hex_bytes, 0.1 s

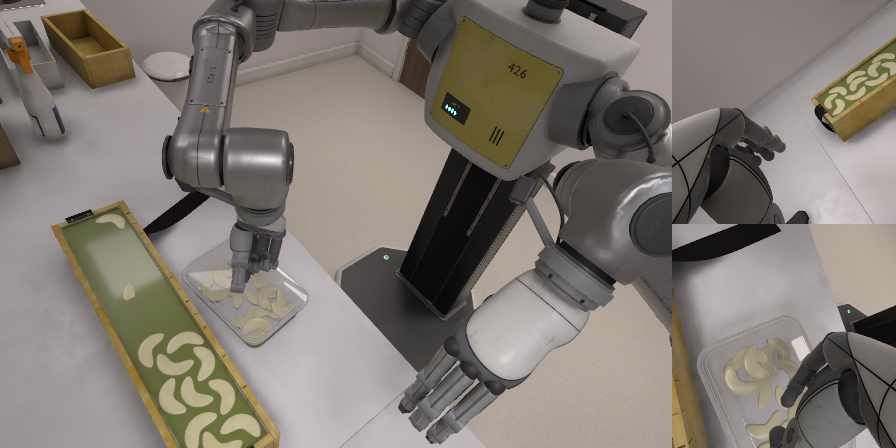R -62 567 372, -11 83 -55, 17 56 81, 10, tips 16 30 122, 19 66 121, 7 47 80, -11 43 71. L 187 423 188, 0 100 0, 77 0 64, 104, tips 9 10 133, 25 -112 135, 7 -113 135, -11 -113 131. Camera 632, 11 74 67, 99 -14 0

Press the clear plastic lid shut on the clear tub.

800800800800800800D018008008007FE827808800800800800800800800800800800800800000800800800800800800800800800800800800
